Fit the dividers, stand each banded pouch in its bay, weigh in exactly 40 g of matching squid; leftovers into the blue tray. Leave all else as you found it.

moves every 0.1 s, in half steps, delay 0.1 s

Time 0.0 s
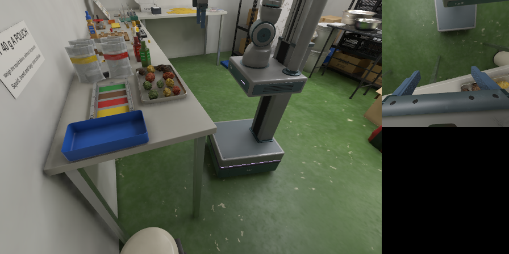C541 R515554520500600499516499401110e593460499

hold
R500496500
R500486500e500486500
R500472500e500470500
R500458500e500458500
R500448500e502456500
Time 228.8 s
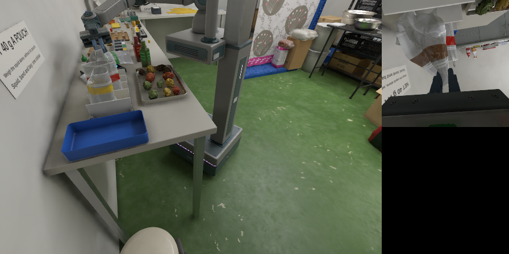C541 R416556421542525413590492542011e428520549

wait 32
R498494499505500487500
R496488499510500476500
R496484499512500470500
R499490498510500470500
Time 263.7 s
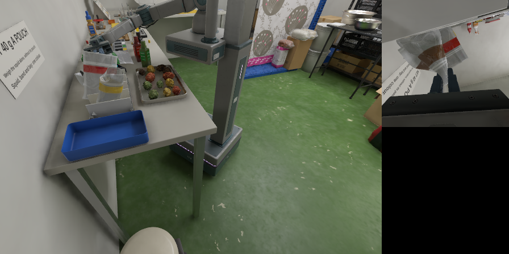C541 R408563430540493409590484540010e433547555

hold
hold
hold
hold
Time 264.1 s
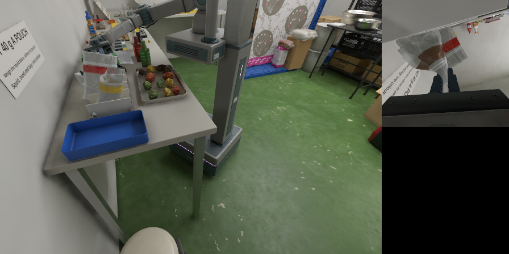C541 R408563430540493409590484540010e433547555

hold
hold
hold
hold
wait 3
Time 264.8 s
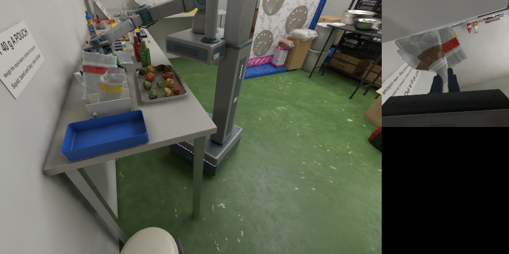C541 R408563430540493409590484540010e433547555

hold
hold
hold
hold
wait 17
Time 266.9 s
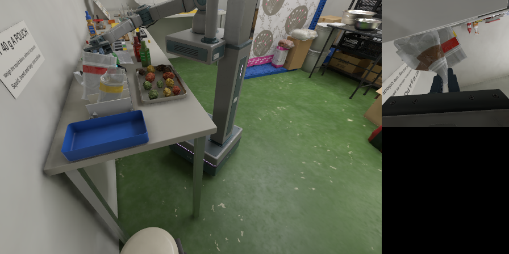C541 R408563430540493409590484540010e433547555

hold
hold
hold
hold
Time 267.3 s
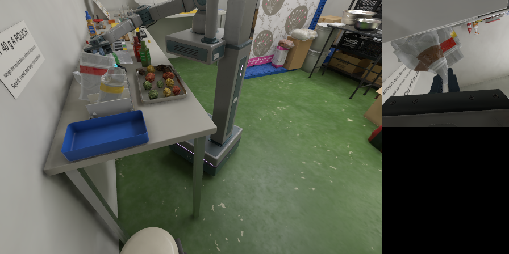C541 R408563430540493409590484540010e433547555

hold
hold
hold
hold
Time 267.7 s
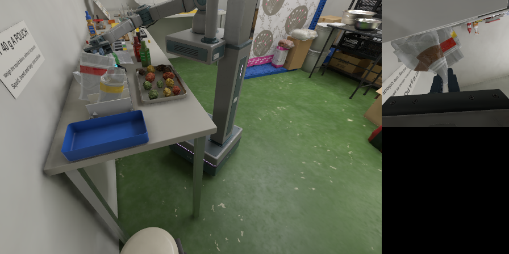C541 R408563430540493409590484540010e433547555

hold
hold
hold
hold
hold
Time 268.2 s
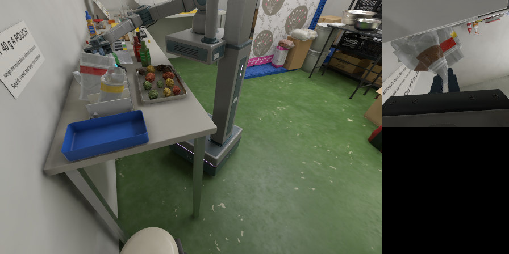C541 R408563430540493409590484540010e433547555

hold
hold
hold
R506482500512502493500
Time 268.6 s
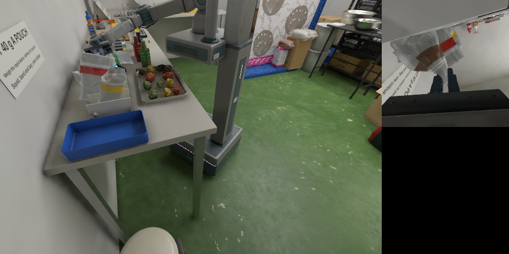C541 R408563430540493409590484540009e433547555

R511466497524506488500
R518460494527510482500
R522472493524512479500
R527482491520516478500
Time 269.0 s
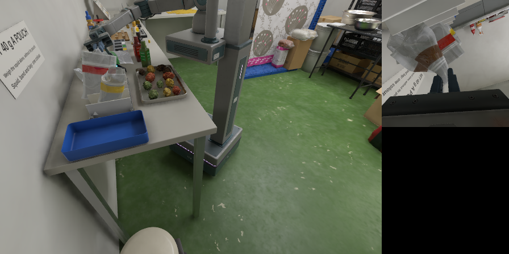C541 R410557429535503406590470533010e432537558

R529488491518518480500
R520494495510514486500
hold
hold
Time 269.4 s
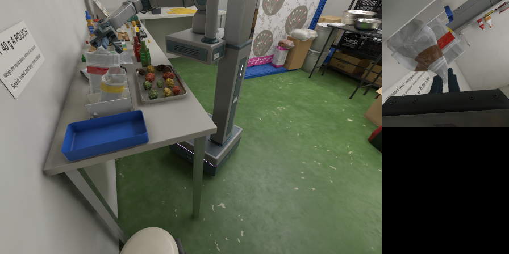C541 R415556428526509404588456520010e433529563

hold
hold
hold
hold
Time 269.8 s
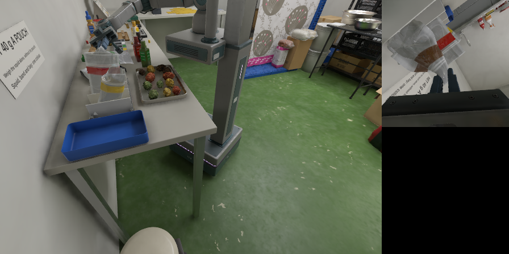C541 R415556428526509404588456520010e433529563

hold
hold
hold
hold
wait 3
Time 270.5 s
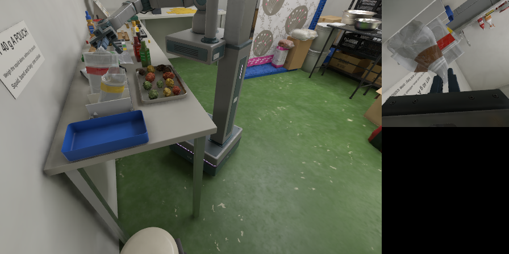C541 R415556428526509404588456520010e433529563

hold
hold
hold
hold
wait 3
